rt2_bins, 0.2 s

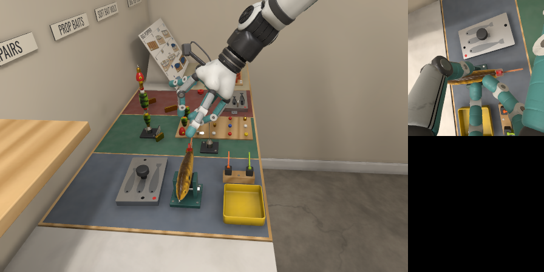R 670 64 219, 50 39 -78, -53 -57 -63, 20, tips 0 -19 146, 111 -36 131, 11 14 146, -11 14 146, -113 -36 129. Base. Camera 368 517 529, 41 -72 -56, -88 -48 -3

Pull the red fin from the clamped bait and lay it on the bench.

0 132 125 119 122 146 117 224 128 125 130 129 128 127 130 131 130 126 131 130 127 127 127 128 128 128
